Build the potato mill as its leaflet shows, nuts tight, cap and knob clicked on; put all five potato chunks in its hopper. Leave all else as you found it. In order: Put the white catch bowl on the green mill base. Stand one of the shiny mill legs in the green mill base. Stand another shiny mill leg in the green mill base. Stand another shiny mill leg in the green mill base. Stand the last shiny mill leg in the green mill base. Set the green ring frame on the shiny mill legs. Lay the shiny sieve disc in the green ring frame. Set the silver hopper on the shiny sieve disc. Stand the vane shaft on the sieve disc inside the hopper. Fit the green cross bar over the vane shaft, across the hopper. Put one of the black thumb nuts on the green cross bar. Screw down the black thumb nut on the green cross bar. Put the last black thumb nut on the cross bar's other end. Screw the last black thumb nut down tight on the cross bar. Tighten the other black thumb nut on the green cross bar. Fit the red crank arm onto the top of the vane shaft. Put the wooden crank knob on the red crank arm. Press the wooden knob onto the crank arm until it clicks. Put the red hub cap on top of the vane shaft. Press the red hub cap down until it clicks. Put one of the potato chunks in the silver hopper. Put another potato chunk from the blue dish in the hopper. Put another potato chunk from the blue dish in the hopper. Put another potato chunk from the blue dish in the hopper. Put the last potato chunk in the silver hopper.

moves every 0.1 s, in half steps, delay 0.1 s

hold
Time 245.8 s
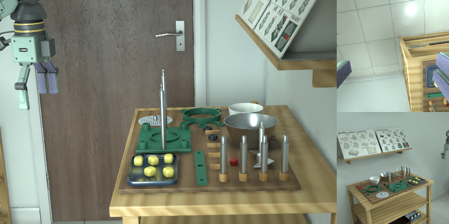C517 R426574532500600500517500599120e355552493

Re508508497
Re519522489
hold
hold
hold
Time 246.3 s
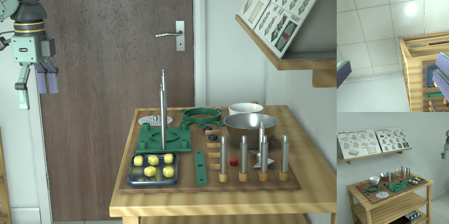C517 R426574532500600500517500599120e357555492

hold
B502504503
B505512509
B509522516
B512529522
B514534526
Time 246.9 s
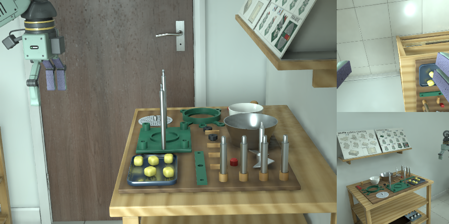C517 R432574541500600500514500599120e362555498

B515537528
B514536527
B513533525
B511528522
B508520516
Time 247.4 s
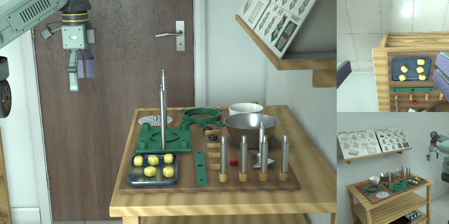C517 R445574571500600500504500600120e380555521

B505511509
hold
hold
hold
hold
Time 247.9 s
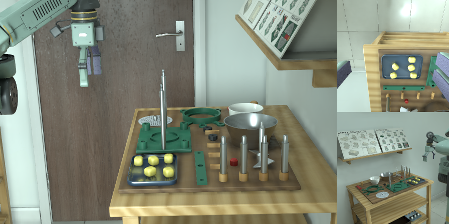C517 R448574578500600500502500600120e386555528

hold
hold
R517502517500504500460e503478510
R536504534500508498460e525470518
R557506554500510498460e557478520
R570510567502512496460
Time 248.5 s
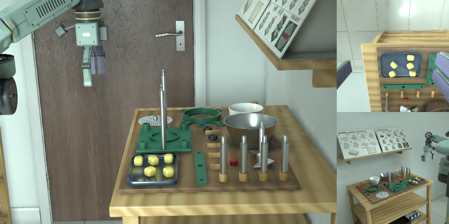C517 R452574581500600500505500600117e388552530

R575510575502516496460
R577510577502518494460
R579510577500518494460e583482543
R581510575500520494460e591496544
R581510575500522494460e587498550
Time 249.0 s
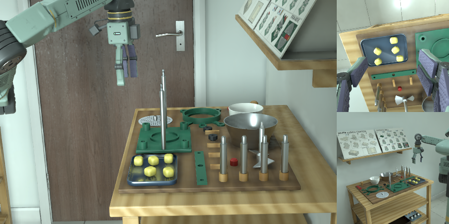C517 R471577601503600500519499598074e409545540

R581512575501524492461e591508554
R579512575501526492500e582508557
R579512575501528492500e580512563
R581512577501530492500e580516569
R579514575501530492500
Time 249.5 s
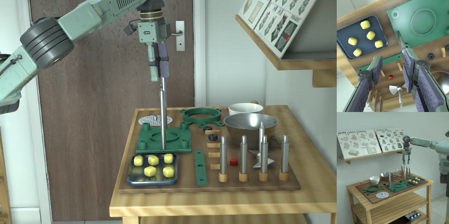C517 R493580621508600499541498591029e432547555

R579518573501530492500
R579522577501530492500
R577526577499528492500
R573530577499528490500
R571538577499526490500
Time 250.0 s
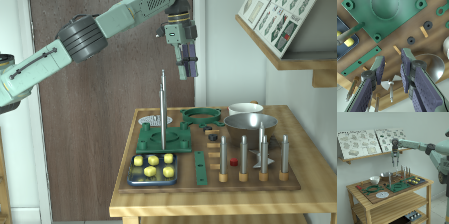C517 R513585641512599495563496577026e448548577

R569542577499524490500
R567548576499524492500
R563550574499522492500
R563554574497520490500
R561554574497520490500
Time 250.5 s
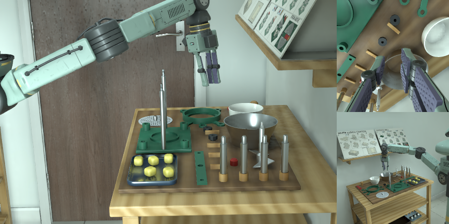C517 R531596661517598490579493561026e459554603

R556552570499520492500
R550548557499516492500
R536542536498510494500
R521536515498504496500
R510522503
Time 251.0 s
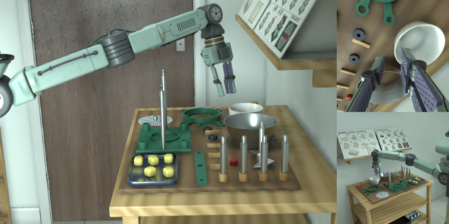C517 R544609677521597485587489549026e460566632

hold
hold
hold
R507520492500502498500
R513542487
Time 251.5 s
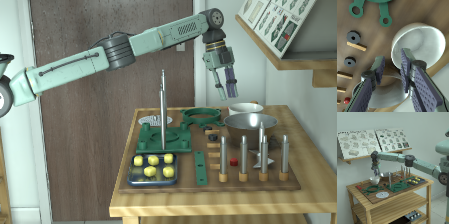C517 R545612677522596484587488549026e461567633

R517558485
R517556489502500500500
R513550491
R510538493
R504520496
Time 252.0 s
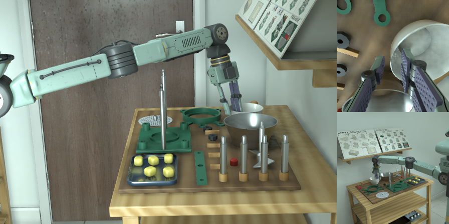C517 R549625674522596485587487548026e463573630

R502506500
hold
R500500500500500500474
hold
hold
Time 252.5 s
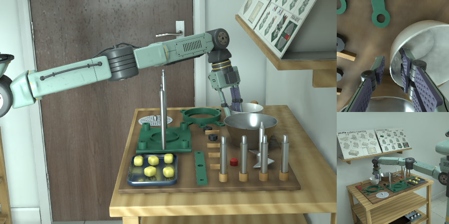C517 R550627674522596485587487548026e463575630

hold
hold
hold
hold
hold
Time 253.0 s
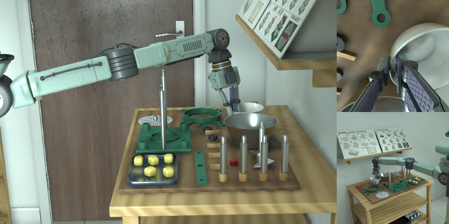C517 R550627673522596485587488548009e463575630

hold
hold
R496476500
R486456497
R461446489500500498500
R433448482500500498500
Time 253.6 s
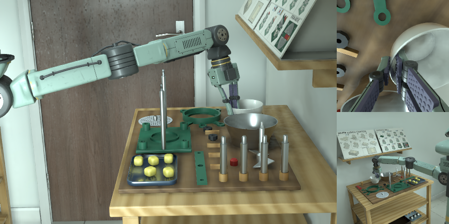C517 R549623673522596485587487548008e463572628

R417448477500500498500
R405444476500500498500
R400444473
R400446469500502500500e479468418
R402456466500508502500e481482427
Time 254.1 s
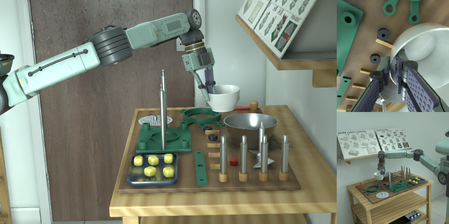C517 R527609667526595485586484548008e460557603

R398466459500514504500
R397480453500520506500
R395496449502528506500
R399520451502538506500
R405540456500546504500e487512453
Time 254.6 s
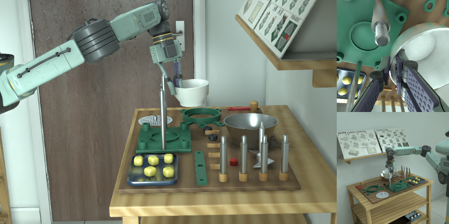C517 R500602656522596482592486535008e453551584

R416548465500546504500e500532462
R432550474500540502500e500528468
R457546483500528502500
R478542493
R494524500
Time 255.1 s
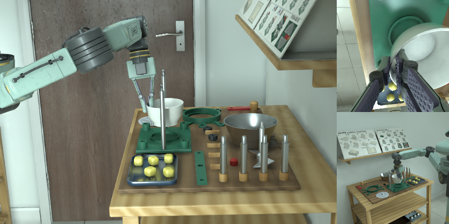C517 R481614647512596476599487501008e451555575

hold
hold
hold
R500512504502502502500
R499524508504502504500
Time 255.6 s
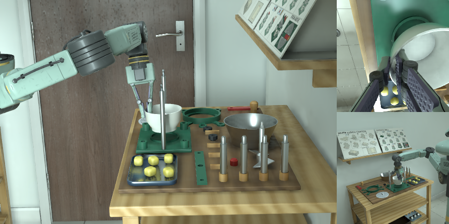C517 R480617647511596476599488499008e451556574

R500528506504500504500
R500522502
R500518500
R500516502
R500510502
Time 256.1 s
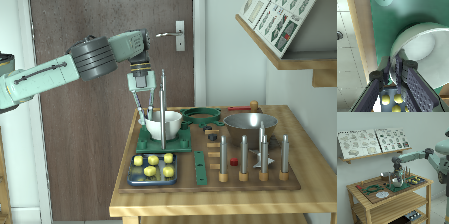C517 R480624648509597478600491499008e453560574

hold
hold
R500502500500500500513
hold
hold
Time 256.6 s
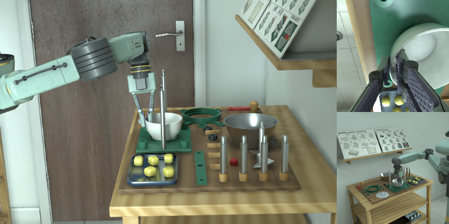C517 R480625649509597477600491498012e453560575

hold
hold
hold
R498486504
R495464508
R501442508502500502512
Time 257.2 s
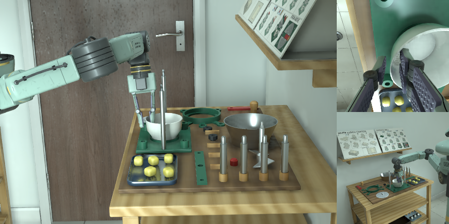C517 R480624649509597477600491498021e453560575

R516428503
R533422492500500504500
R549420479498498506500
R563434460498498506500
R570462436496498504500
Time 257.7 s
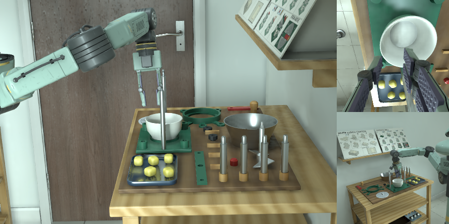C517 R486605648506597478600494499033e451553577

R573486419494498502500
R572502414494498500500
R572508410494496498500
R572510410492496497500
R572510408492496497500
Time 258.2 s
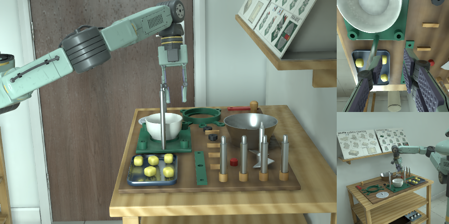C517 R504600628505597474600496501033e449554571

R574510409494496498500
R574508409494496498500
R572508410492496499500
R566510408492496499500
R554512403492496499500
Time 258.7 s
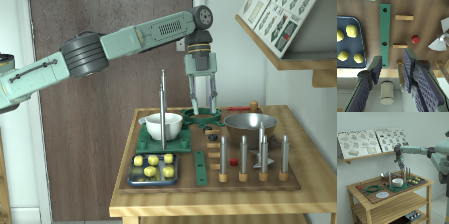C517 R524603604505595469600496505033e449557569

R535514400492496501500
R512516403492496503500
R501520420494498504500
R499524448496498502500
R500522476
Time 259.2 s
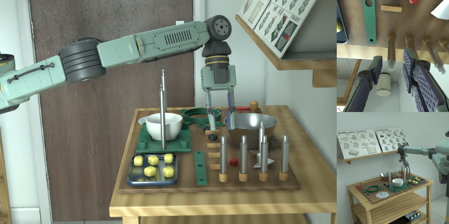C517 R531606579504593463600499508033e447560564

hold
R500502500500500500500
hold
hold
R500522494
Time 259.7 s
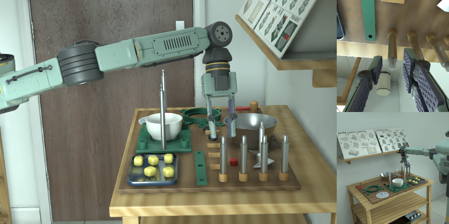C517 R531609576504593463600500509033e447561562

R501542486500500502500
R501552482
R501548482
R499542484
R501534486
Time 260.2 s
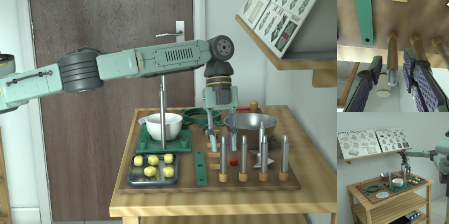C517 R532619572503593463600501509033e447566560

R501520492
hold
hold
R500498500500500500466
hold
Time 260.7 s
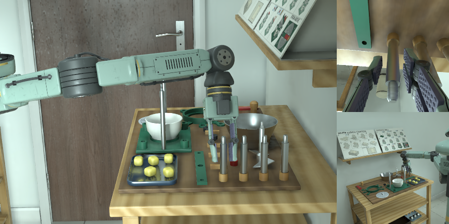C517 R532624570503593463600501509033e446568559

hold
hold
hold
hold
hold
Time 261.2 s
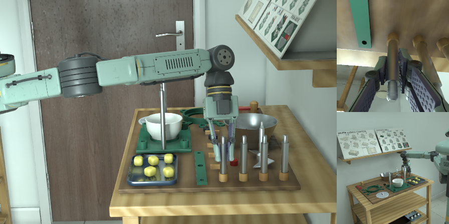C517 R532623570503593463600501509017e446568559

hold
hold
hold
R500476500
R500452504
R491436517500504500500
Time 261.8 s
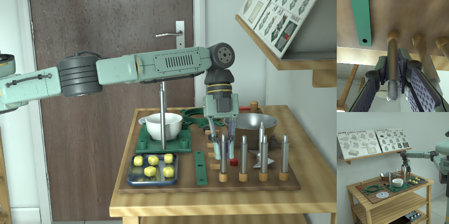C517 R532620570503593463600501509017e446567559

R482436537500506502500
R470442562500506502500
R463454584500506502500
R458470597
R459484602500504502500e512492525
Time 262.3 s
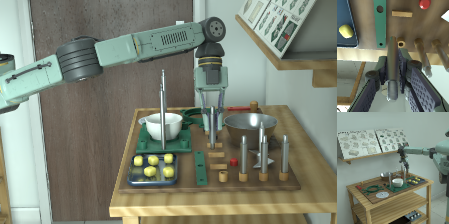C517 R525606585500593463600501504017e446559563

R457492605
R457494603500502500500
R457494605
R459496602500502500500
R466508588502504500500
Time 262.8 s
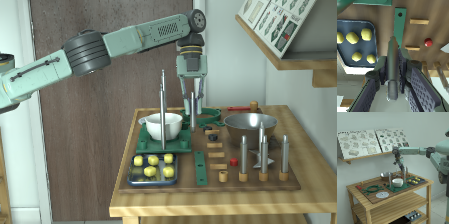C517 R513604613500593462600501502017e450556571

R471522572502506498500
R483532543500506498500
R493532518
R498522504
hold
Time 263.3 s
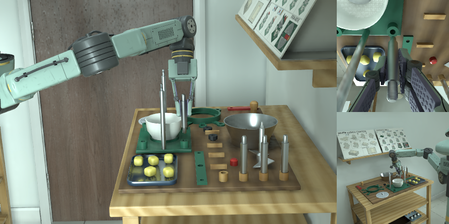C517 R508611626500593462600500499017e454558577

hold
hold
R502512500502500502500
R502526500
R502530500
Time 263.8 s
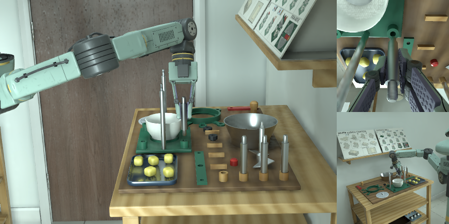C517 R508613626499593463600501499017e454559577

R500528502
R500528502
R500528500
R500518500
hold
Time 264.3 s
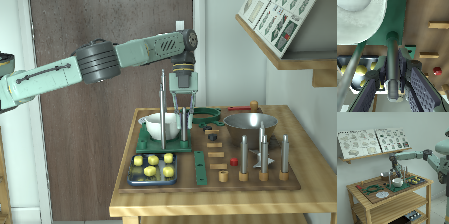C517 R508620626499593463600501499017e455563576

hold
R500502500500500500513
hold
hold
hold
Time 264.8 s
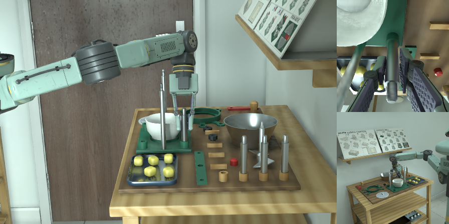C517 R508621626499593463600501499024e455563576

hold
hold
R499492510
R500478528
R501466544
R503460554
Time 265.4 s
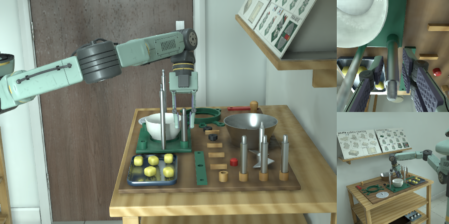C517 R508619629499593463600501499030e456562578

R513464543500500500504
R529474520500498500500
R553480491500496500500
R576482473500494500500
R579482449500492498500
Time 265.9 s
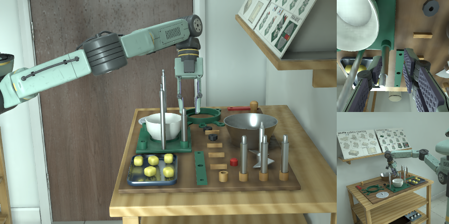C517 R515610636499593463600501500034e458560589

R567484424500488496500
R552486403498484494500
R541486390498482494500
R531488392498484494500
R531488390498484494500
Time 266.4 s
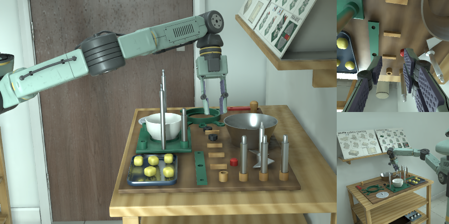C517 R531606616505593463599499511034e456559584

R531490394500484494500
R531492390500484496500
R531500394498486500500
R530512408498488506500
R525524427499492508500
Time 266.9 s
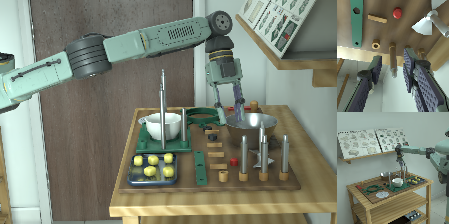C517 R539604587513592464597496525034e450559570

R515528455
R507522478500498502500
R502510494
hold
R500500500
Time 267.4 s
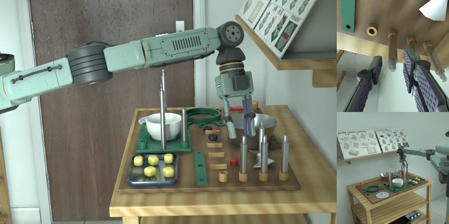C517 R543609576511593465596500529034e451563569

hold
R500500500
R500504500
R503520492
R505538484
R505548480500502500500
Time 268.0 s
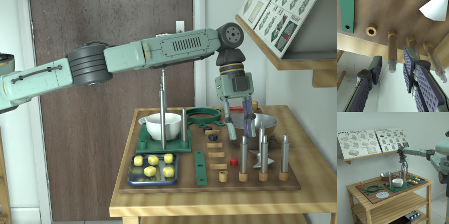C517 R543611575511593464596500529034e451564568

R505548482
R505542484
R505534486
R503520492
hold
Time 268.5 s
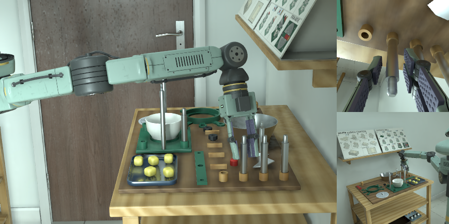C517 R545623570510593464596500528034e452569566

hold
R500500500500500500466
hold
hold
hold
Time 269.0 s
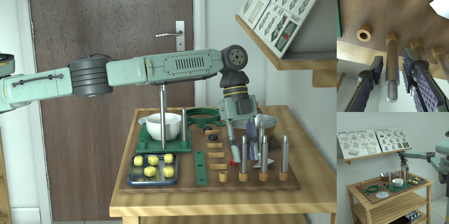C517 R545624570510593464596500528028e452570566

hold
hold
hold
hold
hold
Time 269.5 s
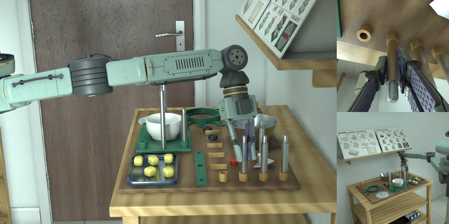C517 R545624570510593464596500528017e452570566

hold
R500476500
R498454504
R495446518500500498500
R492452536498502498500
R488460563498506498500
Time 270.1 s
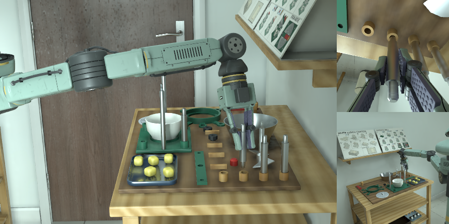C517 R544615573511593464596499528017e451566567

R482462589500508498500
R477464605500508496500
R475464603500508496500e512486535
R473468602500510498500e513488541
R469472602502510500500
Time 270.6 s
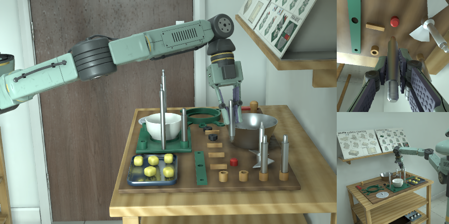C517 R539606597512592463598496522017e453560574

R463474604500510500500
R459476602500510500500
R454482599502508502500
R450484599502508504500
R447486601500510504500
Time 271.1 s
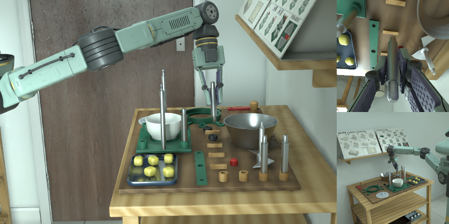C517 R528600624508592463599497513017e456556586

R447490601500510504500
R452500597502510504500
R454510599502510504500
R459522600500510502500
R465530600500508502500
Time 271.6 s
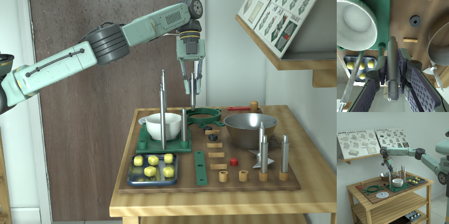C517 R515600650502593462600500504017e459556601

R472534586500508500500
R477534571502506500500e505512548
R487534541e500502526
R495532518e501502510
R500520502e500502498
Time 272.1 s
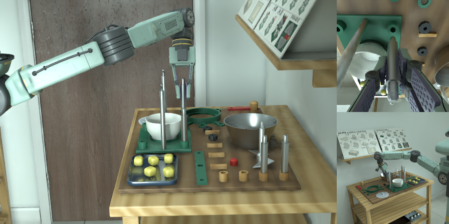C517 R509609668499593462600500499017e461559615

R500506500
hold
hold
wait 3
R500498498
hold
